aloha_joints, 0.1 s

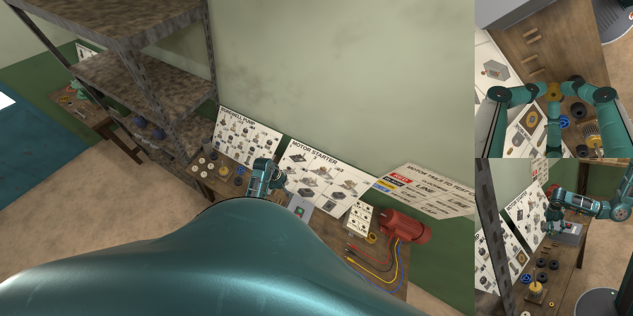R joints 7 4 104 -37 -93 -116, 410 -107 158, -1 1 -100, -20 98 1, 20, tips 0 -19 151, 16 9 151, -15 9 151. Torso joints 827. Base. Camera 97 11 926, 51 9 -85, 17 -99 0
[0.124, 0.072, 1.808, -0.647, -1.617, -2.018, 0.14, 0.000, -0.019, 0.151, 0.016, 0.009, 0.151, -0.015, 0.009, 0.151, 0.827, 0.000, 0.000, 0.000]

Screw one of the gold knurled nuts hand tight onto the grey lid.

[0.333, 0.075, 1.814, -0.542, -1.444, -2.280, 0.04, 0.000, -0.012, 0.148, 0.005, 0.004, 0.146, -0.005, 0.003, 0.146, 0.827, 0.000, 0.000, 0.000]
